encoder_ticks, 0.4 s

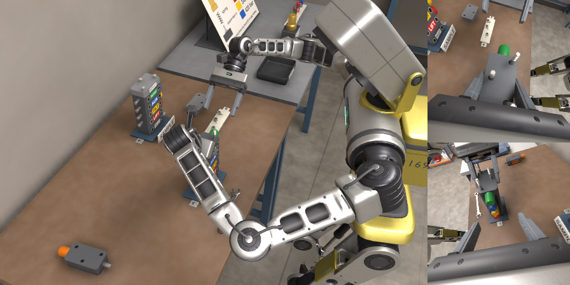R joints 54 55 -45 108 -76 66 -37, 459 -129 1039, 17 77 -62, 97 -22 0, 79. L joints 67 28 -55 85 -80 85 -52, 476 29 1017, -14 -65 -75, -98 22 0, 56. Torso joints 424. Base. Camera 289 853 1856, 14 -71 -69, -98 -19 0
2661,2674,1535,3274,1185,2795,1632,79,2809,2369,1421,3013,1139,3011,1458,56,424,0,0,2048

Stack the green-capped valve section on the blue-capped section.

2661,2674,1535,3273,1185,2795,1632,79,2809,2369,1421,3011,1139,3011,1456,74,424,0,0,2048
